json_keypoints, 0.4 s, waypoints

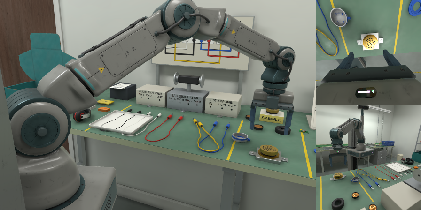R 401 -574 109, 0 -1 -100, -34 -94 1, 90. Camera -397 -279 430, 95 8 -30, 8 -100 1
{"arm": {"points": [401.2, -572.6, 229.2, 419.6, -521.7, 108.8, 381.9, -625.4, 109.7]}}

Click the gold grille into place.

{"arm": {"points": [384.0, -543.6, 270.4, 402.1, -492.4, 149.9, 364.4, -596.2, 150.8]}}
